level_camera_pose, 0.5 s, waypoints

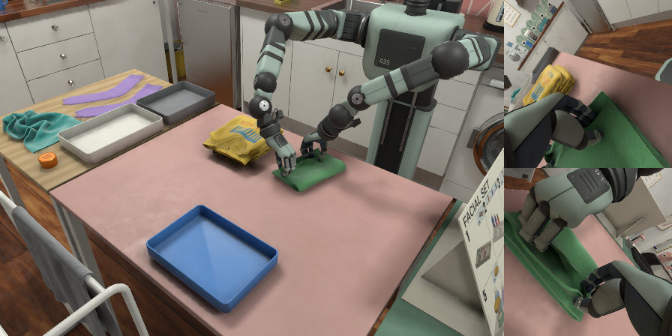R 101 703 956, 1 100 1, 68 0 -73, 18, tips 13 24 104, 17 54 105, 3 55 106, -11 55 103. L 207 706 1021, 8 99 -7, 68 -11 -72, 20, tips 13 -23 104, 18 -55 105, 3 -56 105, -11 -56 102. Base. Camera 1534, 0 59 81, 100 0 0
R525676489501600501568500427018t500500500i500500500m500500500r500500500 L552677505508599493568489428020t500500500i500500500m500500500r500500500 B500500500

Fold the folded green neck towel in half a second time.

R525676489501600501568500427000t501513496i500494498m500495498r500494500 L552677505508599493568489428000t502486496i500509498m500505499r500506500
